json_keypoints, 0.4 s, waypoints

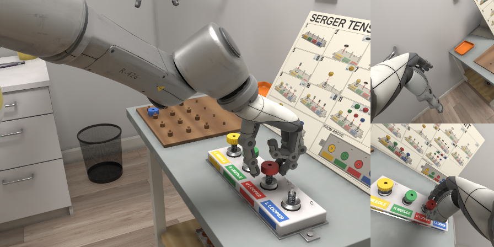R 639 -389 885, -1 -1 -100, 100 -2 -1, 31, tips 15 27 134, 26 74 135, 7 74 135, -11 44 70. L 583 337 1087, 0 0 -100, -100 0 0, 104, tips 9 10 133, 25 -112 135, 6 -113 135, -11 -113 131. Base. Camera 381 -900 1222, 20 89 -41, 97 -24 -4
{"right": {"points": [640.1, -388.4, 1004.5, 613.9, -389.0, 884.7, 664.9, -389.9, 884.4], "thumb": [14.7, 27.1, 134.5], "index": [25.7, 74.3, 135.4], "middle": [6.7, 74.2, 135.5], "ring": [-10.6, 44.0, 69.6]}, "left": {"points": [583.7, 337.7, 1207.3, 521.5, 337.4, 1087.5, 645.2, 337.5, 1087.2], "thumb": [8.8, 10.0, 133.1], "index": [24.9, -112.4, 134.9], "middle": [6.5, -112.6, 135.3], "ring": [-11.3, -113.3, 131.3]}, "base": [0.0, 0.0, 0.000]}

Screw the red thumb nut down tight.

{"right": {"points": [640.1, -391.4, 1005.8, 619.2, -406.1, 885.8, 662.4, -378.6, 885.8], "thumb": [14.5, 27.2, 134.5], "middle": [6.6, 74.1, 135.5], "ring": [-10.6, 43.0, 71.6]}, "left": {"points": [584.1, 338.4, 1206.9, 522.1, 338.1, 1087.0, 645.8, 338.2, 1086.8]}, "base": [0.0, -0.1, 0.000]}
